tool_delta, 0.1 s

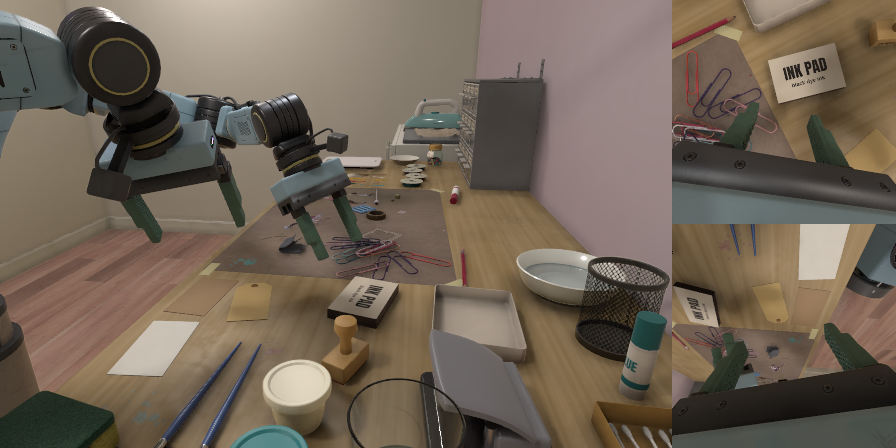R -173 164 482, 11 89 44, -99 16 -7, 94. L -1 242 604, 41 87 -26, -75 16 -64, 60. Camera 312, -1 33 94, 100 2 0

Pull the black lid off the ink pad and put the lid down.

R520494517509492526500 L532504519506508475500
